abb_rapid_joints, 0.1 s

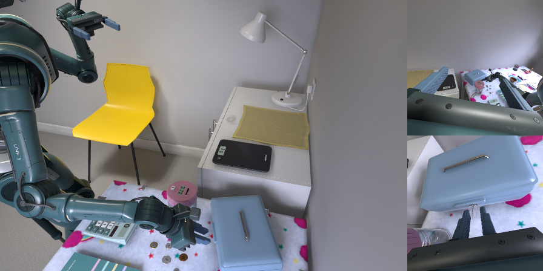R joints -9 32 38 80 -127 54 -21, 403 -618 63, 68 -12 -72, -33 -93 -15, 22. L joints 49 11 -25 142 -123 81 14, 335 -36 523, 37 -92 -16, -93 -36 -7, 110. Torso joints 441. Camera 140 -1072 757, 41 73 -55, 87 -49 0
T_ROB_R: MoveAbsJ [-8.6,32.0,37.5,79.8,-126.9,54.4,-21.2], vmax, fine, tool0;
T_ROB_R: g_MoveTo 21.7;
T_ROB_L: MoveAbsJ [48.8,10.7,-24.6,142.0,-122.7,80.8,14.4], vmax, fine, tool0;
T_ROB_L: g_MoveTo 110.0;
Set_torso [441.4];

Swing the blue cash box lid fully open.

T_ROB_R: MoveAbsJ [-8.4,32.8,40.5,74.1,-113.3,54.9,-33.7], vmax, fine, tool0;
T_ROB_L: MoveAbsJ [48.7,10.7,-24.7,142.0,-122.7,80.8,14.3], vmax, fine, tool0;
